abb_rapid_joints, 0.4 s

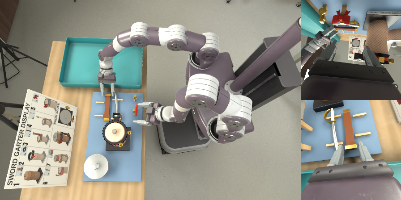R joints 14 76 3 66 -122 -58 -137, 573 -148 836, 11 72 -69, 99 -15 0, 46. L joints -24 18 31 135 2 -55 -1, 418 38 976, 73 -29 -62, 38 92 1, 80. Torso joints 734. Base. Camera 464 315 1942, -11 -33 -94, -99 16 6
T_ROB_R: MoveAbsJ [13.7,76.2,2.7,65.6,-122.1,-58.5,-137.4], vmax, fine, tool0;
T_ROB_R: g_MoveTo 46.1;
T_ROB_L: MoveAbsJ [-23.6,17.9,30.6,134.5,1.7,-55.0,-0.7], vmax, fine, tool0;
T_ROB_L: g_MoveTo 80.3;
Set_torso [733.6];
Set_base [0.0,0.0,0.0];

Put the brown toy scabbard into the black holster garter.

T_ROB_R: MoveAbsJ [13.7,76.3,2.7,65.5,-122.1,-58.6,-137.4], vmax, fine, tool0;
T_ROB_R: g_MoveTo 46.0;
T_ROB_L: MoveAbsJ [-41.6,29.2,32.3,123.6,29.4,-58.1,3.0], vmax, fine, tool0;
Set_base [0.0,-0.1,0.0];
